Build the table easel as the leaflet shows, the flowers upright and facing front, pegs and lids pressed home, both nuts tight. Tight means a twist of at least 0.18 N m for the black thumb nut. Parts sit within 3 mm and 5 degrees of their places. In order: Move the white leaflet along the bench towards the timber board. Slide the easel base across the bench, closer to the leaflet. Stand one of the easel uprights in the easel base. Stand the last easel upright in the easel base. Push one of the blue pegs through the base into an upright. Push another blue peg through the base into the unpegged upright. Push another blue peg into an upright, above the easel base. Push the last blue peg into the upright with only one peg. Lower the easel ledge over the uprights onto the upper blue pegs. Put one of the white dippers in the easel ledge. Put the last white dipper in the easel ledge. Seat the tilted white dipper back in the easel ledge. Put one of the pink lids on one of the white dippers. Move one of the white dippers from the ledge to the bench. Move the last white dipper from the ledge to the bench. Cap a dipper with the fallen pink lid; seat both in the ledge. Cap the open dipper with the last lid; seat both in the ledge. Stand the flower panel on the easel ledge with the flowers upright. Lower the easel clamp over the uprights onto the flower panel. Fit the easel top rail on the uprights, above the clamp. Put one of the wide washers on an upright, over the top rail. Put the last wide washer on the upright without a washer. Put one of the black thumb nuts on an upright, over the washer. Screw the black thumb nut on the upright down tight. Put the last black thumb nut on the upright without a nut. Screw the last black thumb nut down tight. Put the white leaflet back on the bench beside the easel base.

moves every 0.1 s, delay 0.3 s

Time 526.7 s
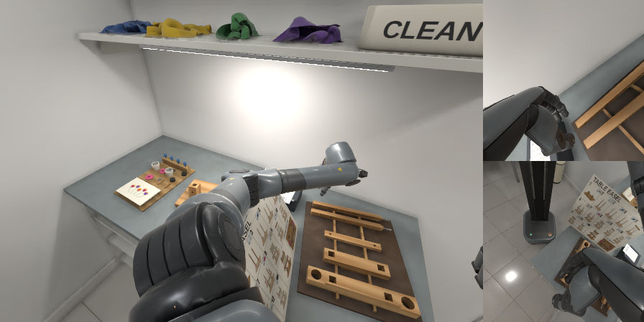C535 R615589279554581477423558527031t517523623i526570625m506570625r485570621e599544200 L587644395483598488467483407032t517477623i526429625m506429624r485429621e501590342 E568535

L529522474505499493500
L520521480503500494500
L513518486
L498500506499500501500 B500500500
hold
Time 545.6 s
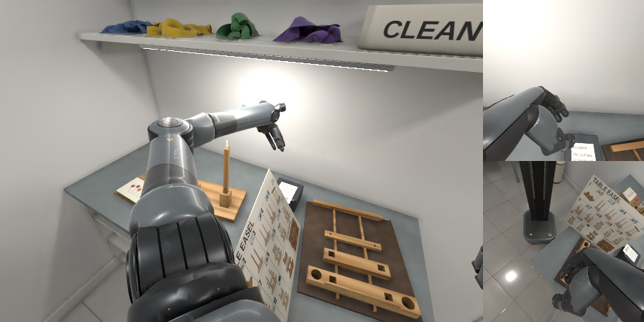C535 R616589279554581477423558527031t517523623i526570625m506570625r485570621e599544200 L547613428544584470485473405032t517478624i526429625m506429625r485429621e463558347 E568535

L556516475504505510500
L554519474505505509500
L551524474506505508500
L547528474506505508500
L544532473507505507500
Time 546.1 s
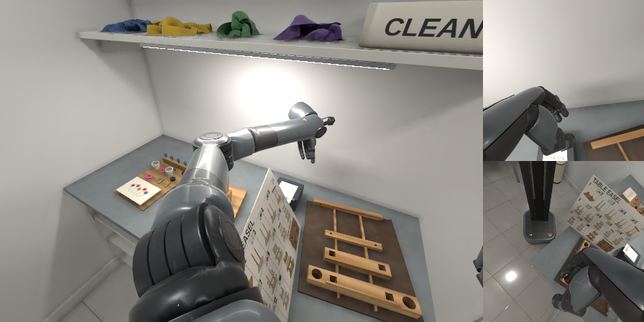C535 R616588279554581477423558527031t517523623i526570625m506570625r485570621e599544200 L577620415524593472482475405032t517478624i526429625m506429625r485429621e485569350 E568535

L541536472509505506500
L537540472510506506500
L534541473510506505500e532516482
L529540475509505504500
L523536478508504504500
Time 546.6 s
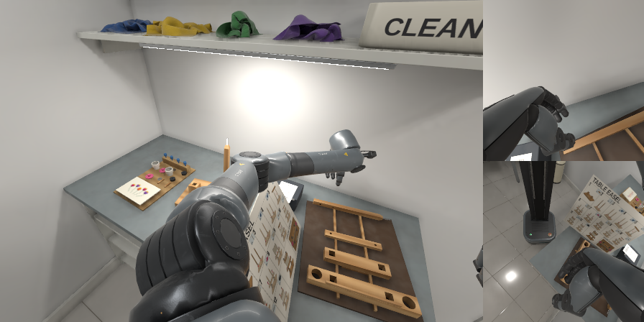C535 R615588279554581477423558527031t517523623i526570625m506570625r485570621e599544200 L601637401508598484475486404032t517478624i526429625m506429625r485429621e507579345 E568535

L515527485506503503500
L509516491504502501500
L504507496
hold
hold
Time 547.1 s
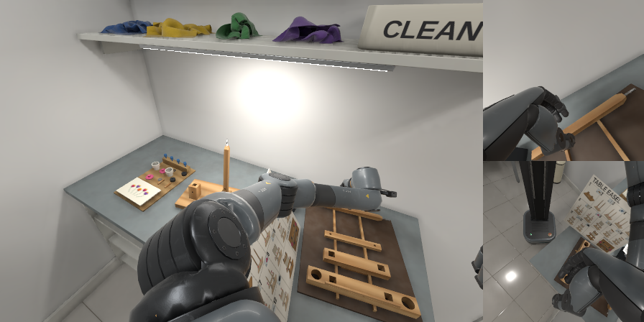C535 R615589279554581477423558527031t517523623i526570625m506570625r485570621e599544200 L613657390500600498468498405032t517478624i526429625m506429625r485429621e522588335 E568535

hold
L500503501500501500500
L500505502
L501509503501501500500
L501512503501502500500
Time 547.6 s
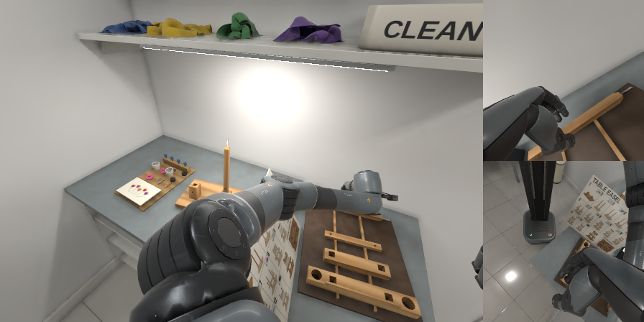C535 R616589279554581477423558527031t517523623i526570625m506570625r485570621e599544200 L614658390500600498468498405032t517478624i526429625m506429625r485429621e523589334 E568535

L501515503
L501515503500501500500
L500512502
L500509500
L500507499
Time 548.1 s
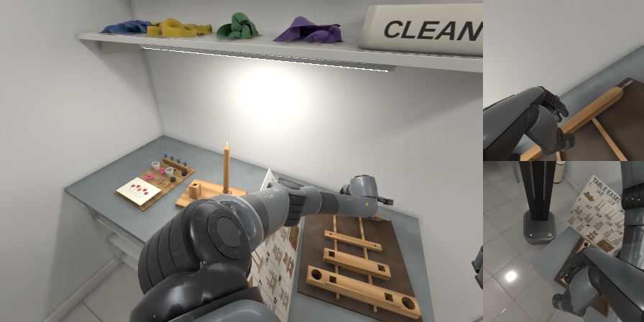C535 R616589279554581477423558527031t517523623i526570625m506570625r485570621e600544200 L614664391500600499465499406032t517478624i526429625m506429625r485429621e526590330 E568535

L500504500
L500502500
hold
hold
Lt500497500i500503500m500504500r500503500
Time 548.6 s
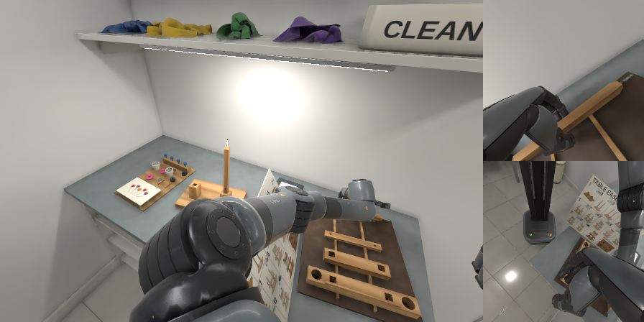C535 R616589279554581477423558527031t517523623i526570625m506570625r485570621e599544200 L615668392500600499465499406032t517478624i526429625m506429625r485429621e530592327 E568535

Lt500495500i499505500m500506500r500505500
Lt500495500i499505500m500506500r500505500
Lt500495500i499506500m500506500r500505500
Lt500496500i499506500m500506500r500505500
Lt500496500i499506500m500506500r500505500
Lt500496500i499506500m500506499r500506500
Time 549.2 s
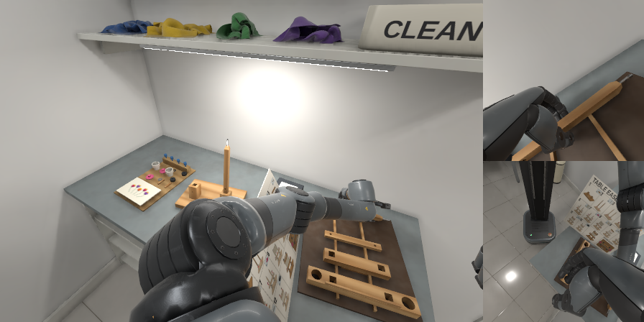C535 R616589279554581477423558527031t517523623i526570625m506570625r485570621e599544200 L615669392500600499465499406023t517474624i525433625m506434625r486433621e530592327 E568535

Lt500499500i500502500m500502499r501506500
Lt501481494i499510496m500506497r501507500
Lt504464484i498519491m500510495r500505498
Lt507453473i498526487m500514493r501508497
Li498526487r501508496
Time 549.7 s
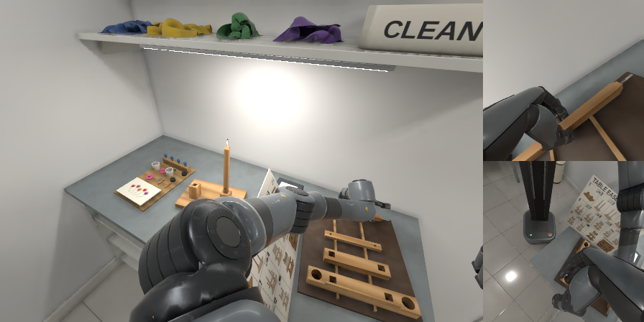C535 R616589279554581477423558527031t517523623i526570625m506570625r485570621e600544200 L615668392500600499465499406015t517472624i525440625m506440625r486441621e530592327 E568535

Lt506455474i498528486m500515493r501507497
hold
hold
R494500498 L500498500
R487500494 L500495500
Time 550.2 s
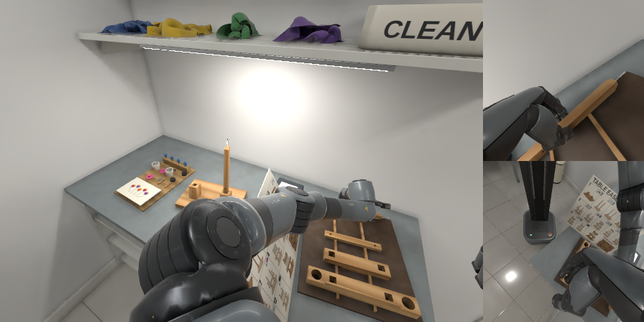C535 R616589279554581477423558527031t517523623i526570625m506570625r485570621e599544200 L615669392500600499465499406011t518468623i525440625m506441625r487443621e530592327 E568535

R475499489 L499488500
R465499485 L499481499
R461500484 L497472496501498502500
R462500484 L495464491501495504500e486488517
R472500488 L491458486501492506500
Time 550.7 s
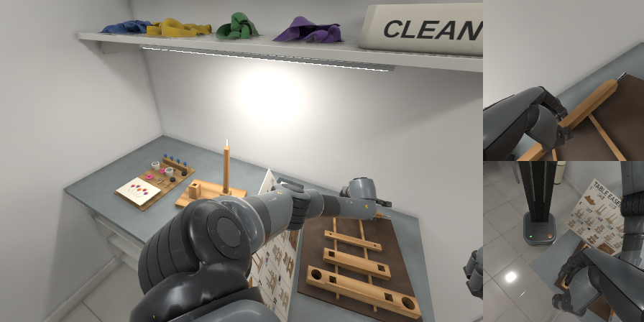C535 R607589275554581477423558527031t517523623i526570625m506570625r485570621e600544196 L614665392500600499465499406011t518468623i525440625m506441625r487443621e528591328 E568535

R483500492 L487453482501491508500
R492500496 L483452480500492507500
L479451480499494505500
L475451481498496502500e474484518
Re499495501 L473451482497498500500
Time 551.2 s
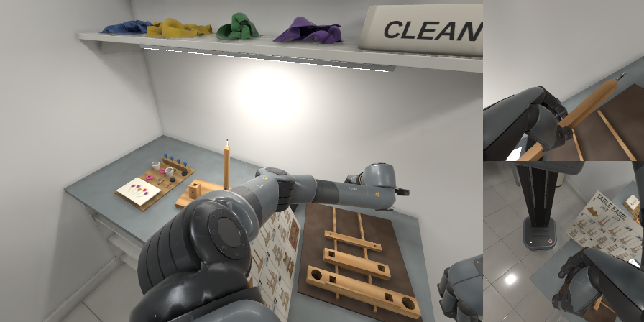C535 R592589269554581477423559527031t517523623i526570625m506570625r485570621e602545191 L609644385490600501476499403011t518468623i525440625m506441625r487443621e520586337 E568535

L470453484497501498500
L468453485497503497500
L466453487497504497500
L466454490498504496500
L465454494499505496500e455470506
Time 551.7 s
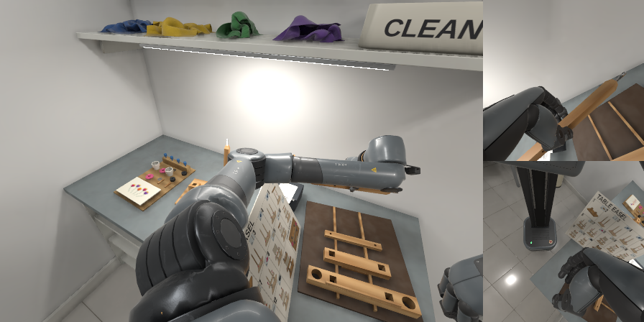C535 R592589269554581477423558527031t517523623i526570625m506570625r485570621e602543190 L595617375491600498479496402011t518468623i525440625m506441625r487443621e505577346 E568535

L464455497500506497500e456463503
L467458500501506497500e459464499
L472465502501506498500
L481475502501505499500
L490485501
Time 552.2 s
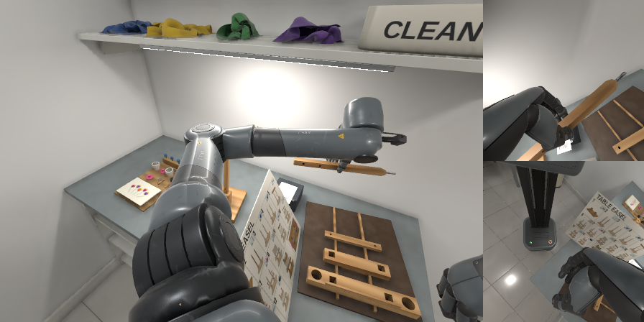C535 R592589269554581477423558527031t517523623i526570625m506570625r485570621e602543190 L576593372498600498470497405011t518468623i525440625m506441625r487443621e481563351 E568535

L496493501500501500500r501508496
hold
hold
hold
hold
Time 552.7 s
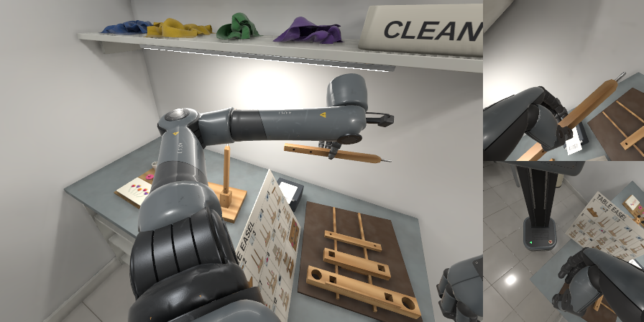C535 R592589269554581477423558527031t517523623i526570625m506570625r485570621e602543190 L568584373500600499464499407011t518468623i525440625m506441625r487443621e470554349 E568535

hold
hold
R499500501
hold
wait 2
B498500502
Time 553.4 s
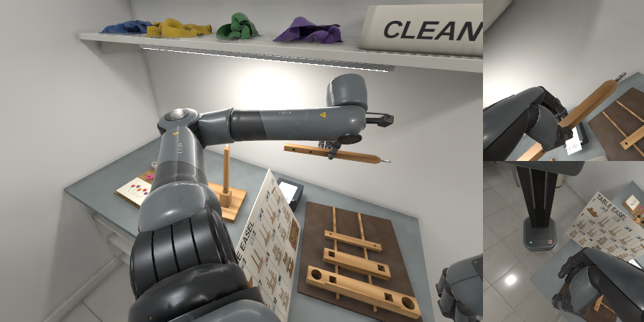C535 R592589269554581477423558527031t517523623i526570625m506570625r485570621e602543191 L569584373500600499464499407011t518468623i525440625m506441625r487443621e470554349 E568535

L500499500m500514494r500507497 B490500506
B479500514
B468499522
L493497498 B458499529
B450498533
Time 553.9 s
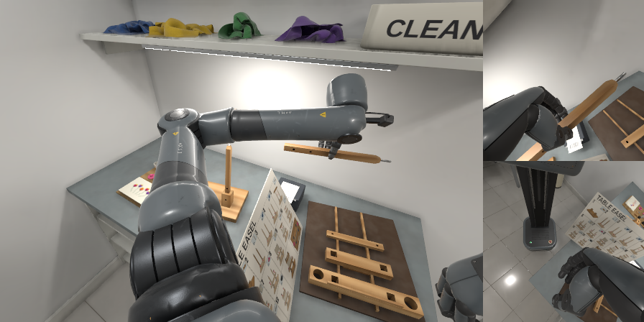C535 R592590269553581477423558527031t517523623i526570625m506570625r485570621e601543190 L568584373499600499464499407011t518468623i525440625m506441625r487443621e469554349 E568535

L497498499 B443498536
B439498538
L499499499 B436498539
R499499499 B435498541
B435497541
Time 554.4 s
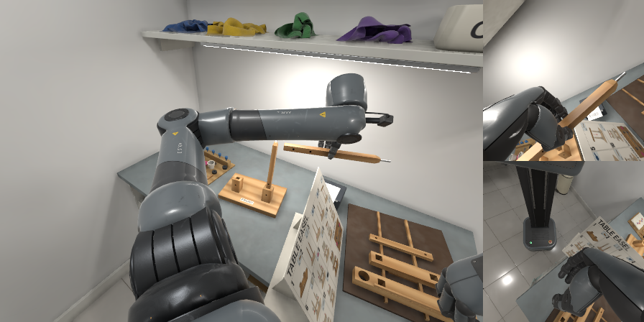C535 R592590269554581477423558527031t517523623i526570625m506570625r485570621e604543190 L568584373500600499464499407011t518468623i525440625m506441625r487443621e474554350 E568535

B439498539
B444498535
B451498530
L504501499 B458499526
B468499518
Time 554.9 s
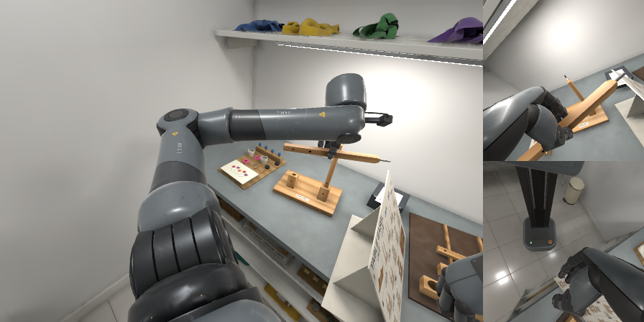C535 R592589270554581477424559527031t517523623i526570625m506570625r485570621e605543191 L568583373500600499464499407011t518468623i525440625m506441625r487443621e475554350 E568535

R503501499 L503500500 B479499512
B490500507
B498500504
B503500509
B505500520
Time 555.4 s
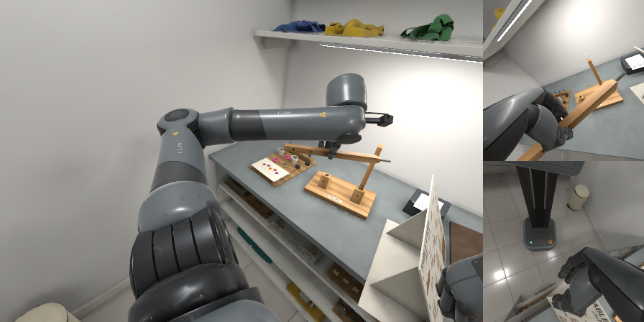C535 R593589269554581477424559527031t517523623i526570625m506570625r485570621e603543191 L569583373500600499464499407011t518468623i525440625m506441625r487443621e472554349 E568535

B507500531
R496499502 B508500540
L498500501 B510500547
R500500501 L499501501 B511500554
B513500559
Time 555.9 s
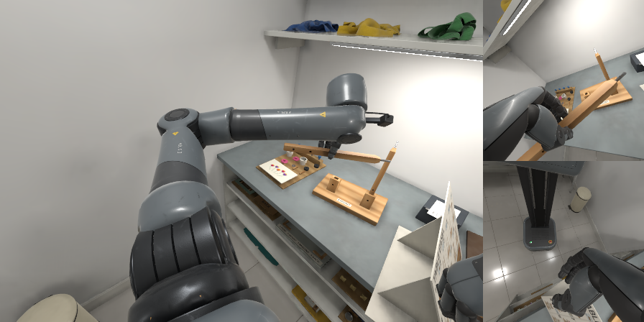C535 R592589269554581477423558527031t517523623i526570625m506570625r485570621e601543189 L568583373500600499464499407011t518468623i525440625m506441625r487443621e471554349 E568535

L500500500t505456475 B515501565
B516501572
L499500501 B516501577
L498500501 B517501579
B518501581
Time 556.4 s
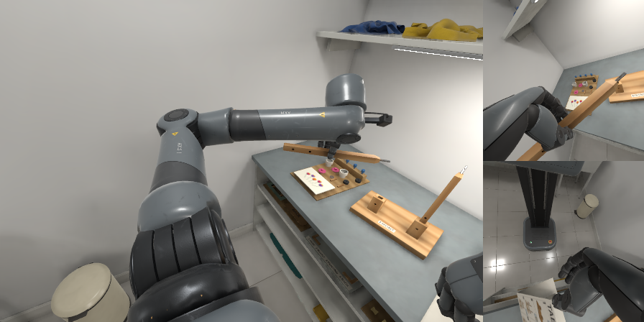C535 R592589270554581477423558527031t517523623i526570625m506570625r485570621e600543188 L568583373500600499464499407011t517468623i525440625m506441625r486442621e472554349 E568535

B518501583
R500500500 B518501583
B518501583
B518501581
B517501578
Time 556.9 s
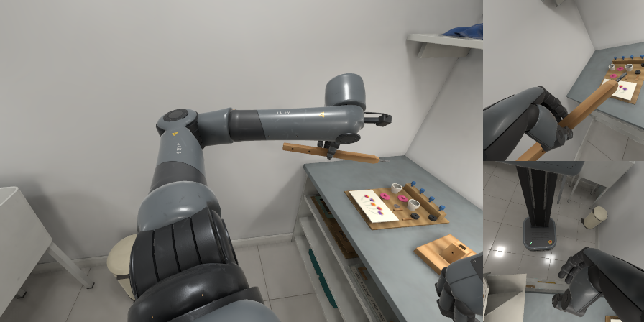C535 R592589270554581477423558527031t517523623i526570625m506570625r485570621e600543187 L568584373500600499464499407011t517468623i525440625m506441625r486442621e472554349 E568535

B516501573
B515501568
B514501561
L500499499 B513501554
B511501547
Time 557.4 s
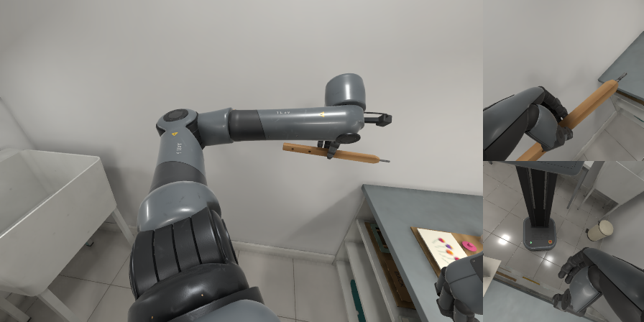C535 R592590270554581477423558527031t517523623i526570625m506570625r485570621e600543188 L568584373500600499464499407011t517468623i525440625m506441625r486442621e471554349 E568535

L501499499 B509501539
R500499498 B507501530
B505500521
R500500498 L500499498 B503500512
R500500498 L501499498 B501500502
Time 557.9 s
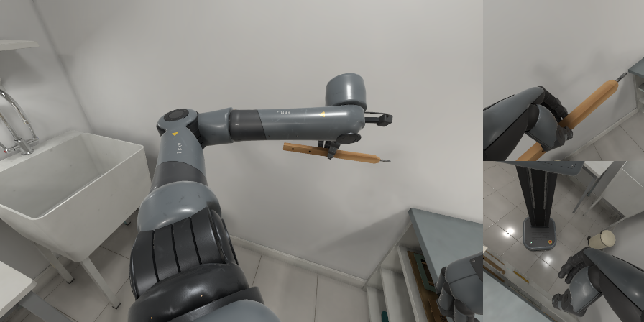C535 R592589270554581477423558527031t517523623i526570625m506570625r485570621e601543189 L568583373500600499464499407011t517468623i525440625m506441625r486442621e470554348 E568535

B504500492
B510500480
B516500468
L505502500 B522499458
R504502499 L505501499 B527499449
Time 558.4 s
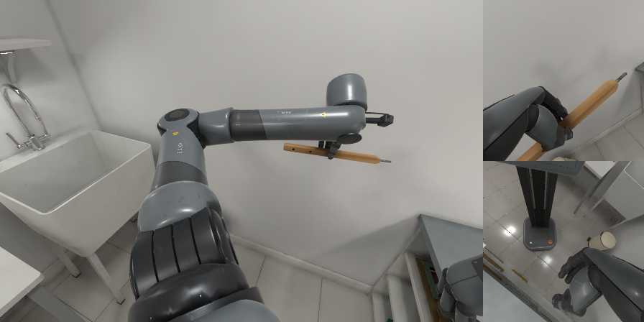C535 R592589269554581477424559527031t517523623i526570625m506570625r485570621e602543191 L569583373500600499464499407011t517468623i525440625m506441625r486442621e469554348 E568535

R503501498 B532499441
L502499498 B536498435
B539498428
B540497424
B541497423
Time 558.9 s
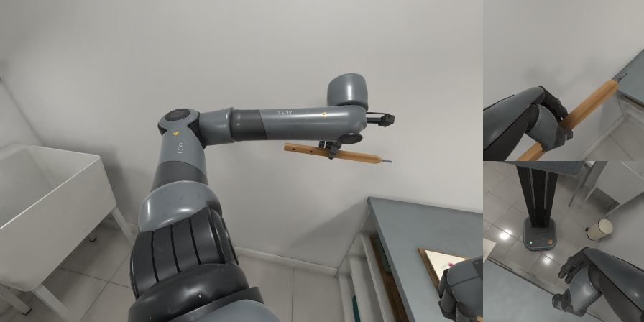C535 R592589269554581477423559527031t517523623i526570625m506570625r485570621e601543192 L569583373500600499464499407011t517468623i525440625m506441625r486442621e465554347 E568535

B542497422
B541497425
B540497427
B537497432
B534498440
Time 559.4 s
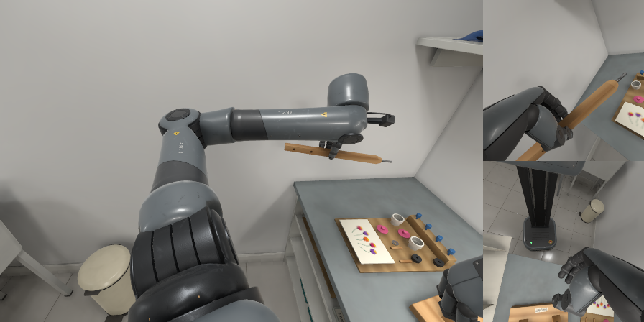C535 R592590269554581477423558527031t517523623i526570625m506570625r485570621e600543192 L569584373500600499464499407011t517468623i525440625m506441625r486442621e464554347 E568535

B530498447
B525499456
R498499500 L497499500 B518499466
B513499477
L496499500500500499500 B507499488
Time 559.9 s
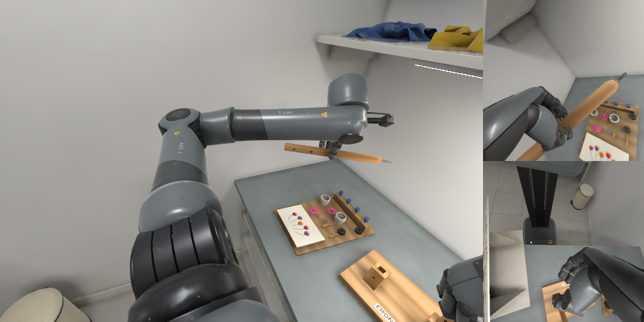C535 R592590269554581477423558527031t517523623i526570625m506570625r485570621e600543192 L569584373499600499464499407011t517468623i525440625m506441625r486442621e466554348 E568535

R497499501
L497499500
R498499500
hold
hold
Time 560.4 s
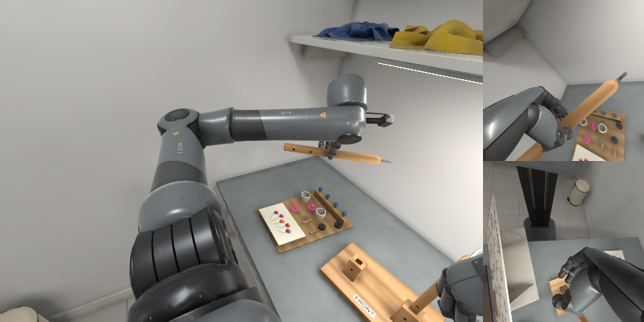C535 R592590269554581477423558527031t517523623i526570625m506570625r485570621e601544191 L569584373500600499465499407011t517468623i525440625m506441625r486442621e469554349 E568535

B500500500 E498501
E483505
E454512
E420521
E391529
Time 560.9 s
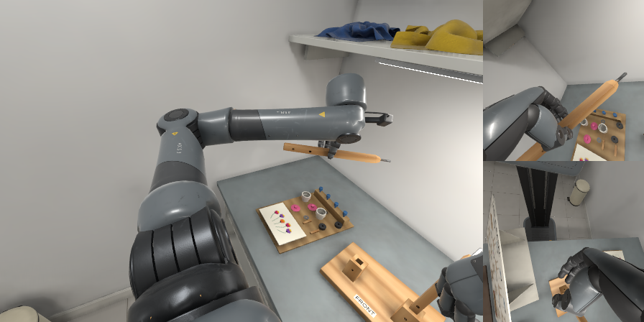C535 R592589270554581477423558526031t517523623i526570625m506570625r485570621e602543191 L568583373500600499465499406011t517468623i525440625m506441625r486442621e468554349 E568536

E374534
E371534
E385531
E412523
E448514
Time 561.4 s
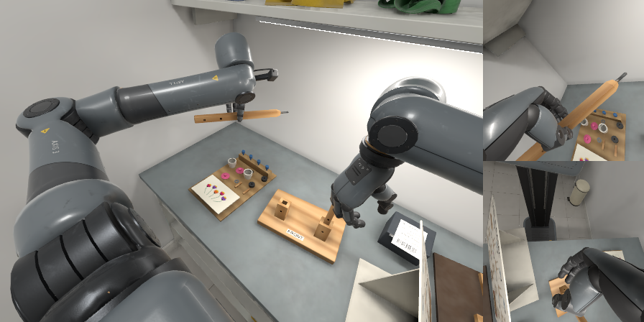C543 R559586309558581506420558487031t517523623i526570625m506570625r485570621e605540244 L489580388500600499514499401011t517468623i525440625m506441625r486442621e413551319 E539543

hold
hold
hold
hold
hold
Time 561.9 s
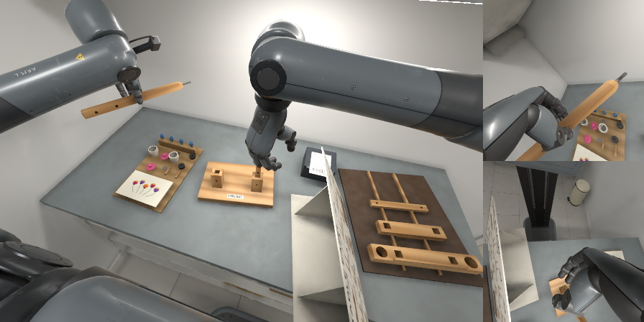C549 R525584325552581527430558458031t517523623i526570625m506570625r485570621e591538282 L430578373501600500549499413011t517468623i525440625m506441625r486442621e385548282 E518549

hold
R500501502501501502500t500497500i500503500m500503500r500503500 L501500499500501498500
R501504504502504504500 L501501499501502494500
R501507507504507508500 L503503498501503489500
R501510511506509512500t500499500 L504504498502504484500
R502512514507512515500 L506505497502505480500
R502514515507514517500 L507507497502505477500
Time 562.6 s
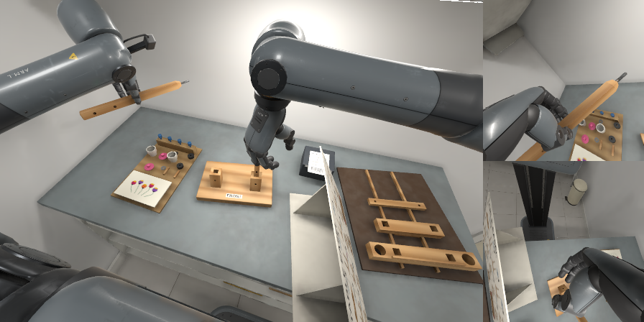C549 R524584326550582527428557461035t517521623i526572625m506572625r485573621e592538282 L430578373505600500548498412011t517468623i525440625m506441625r486442621e384550280 E517549

R502514515508515517500 L510509497503505476500
R502514514509515517500 L512511498504506476500
R501512512508515517500 L516513498504506477500
R501511511508515517500 L519515498503506477500
R500510511508516516500 L522517498503506476500
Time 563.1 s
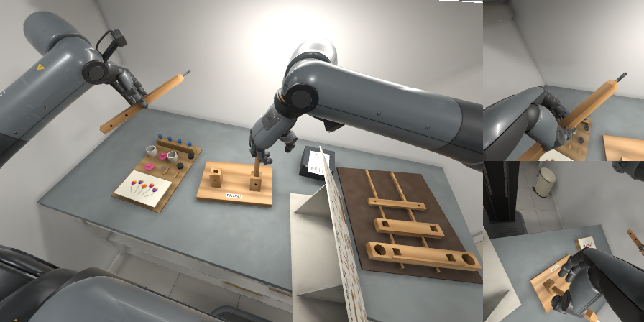C549 R524592334533590528408537486036t517520623i526573625m506573625r485573621e602548276 L435581372543590502537484408011t517468623i525440625m506441625r486442621e384570273 E517549

R499509510508517516500 L524519499503506476500
R498506508507517516500 L527521499504506476500
R498504507506517515500 L529523499504506476500
R498502506506519514500 L532526499503506476500
R497500505505519513500 L535528500504505477500
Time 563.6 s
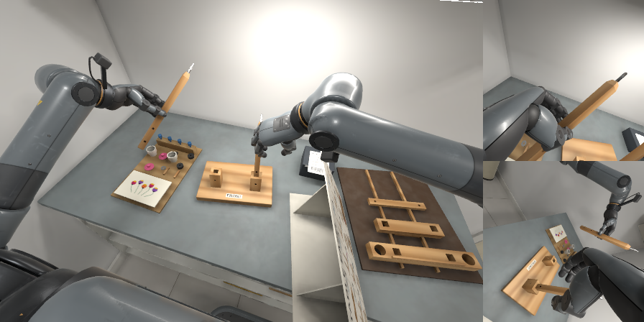C549 R524597341513592536402506520036t517520623i526573625m506573625r485573621e611559266 L447588371578562499517478404011t517468623i525440625m506441625r486442621e391590266 E517549

R498499505504520513500 L538531499504505477500
R499497506503520513500 L539532499503505478500
R500495507501520512500 L534530500503505482500
R501494508499521512500 L527526500502504486500
R503493510497521511500 L516517499501502492500
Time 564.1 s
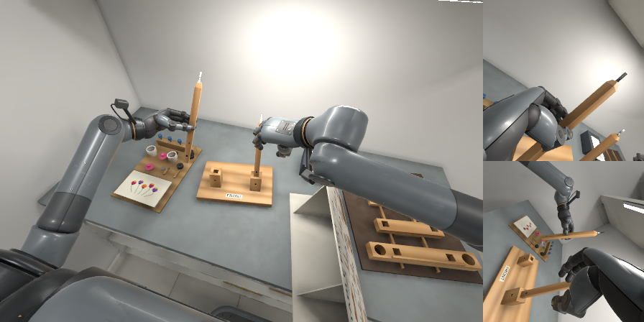C549 R522598344503591542417478552036t517520623i526573625m506573625r485573621e612574259 L466601370597522493497482402011t517468623i525440625m506441625r486442621e407609262 E517549

R505493511495520511500 L507509499501500496500
R507493513493519511500 L501504499500500499500
R508495516491518512500
R509496518489517512500 L500500500
R510498519487515513500e490497512
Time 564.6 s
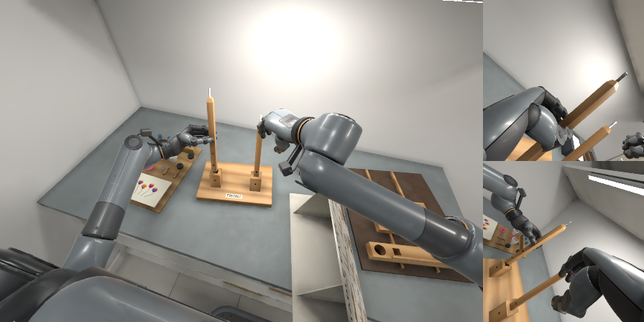C549 R523595349498592539450465579036t517520623i526573625m506573625r485573621e605585259 L478612370599499488488488402011t517468623i525440625m506441625r486442621e420617262 E517549

R508500519486513514500
R506502518486512514500
R503504516486511515500 Lt507456475
R500505514486509516500
R498507512486508517500
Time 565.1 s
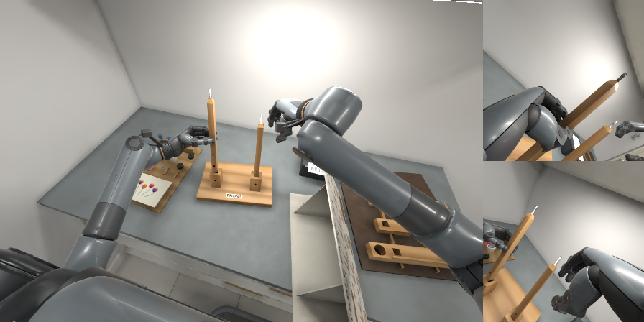C549 R527594358483597520485478596036t517520623i526573625m506573625r485573621e599586265 L478612370599499488488487402011t517468623i525440625m506441625r486442621e420616262 E517549

R496507510486508517500
R495507507487508515500
R494506505490507513500
R496504503493505510500
R498503502496503506500
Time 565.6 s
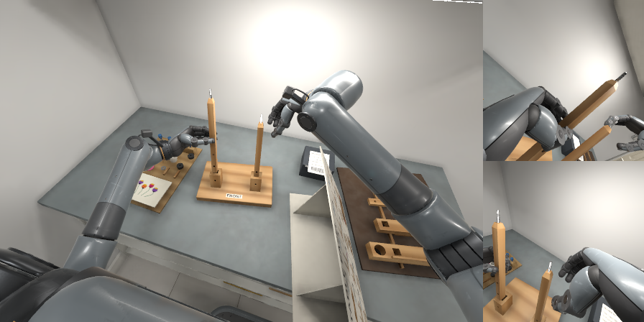C549 R526597365455589499505504600036t517520623i526573625m506573625r485573621e592588269 L478612370599499488488487402011t517468623i525440625m506441625r486442621e420616262 E517549

R499501501
hold
R500499499500500500500
hold
hold
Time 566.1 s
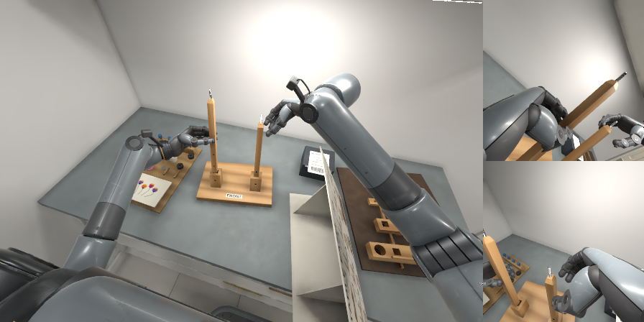C549 R524599367441581493511517598036t517520623i526573625m506573625r485573621e589589270 L478612370599499488488487402011t517468623i525440625m506441625r486442621e420616262 E517549

R500500500 L500500500501499500500
L500500500502498499500
L500501499503498499500
L500503499503498500500
L500504499
L500504499
